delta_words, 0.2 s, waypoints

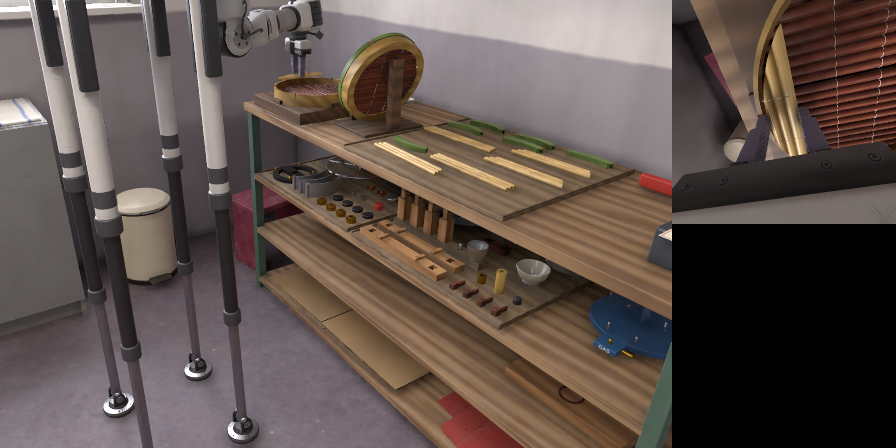R -134 434 2169, 0 100 1, 57 1 -82, 38. Base. Camera 1365, 1 44 90, 100 -2 0

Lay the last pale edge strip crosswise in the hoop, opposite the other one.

R right 4 down 2 near 2 tipaway 0 close 9 B500500500
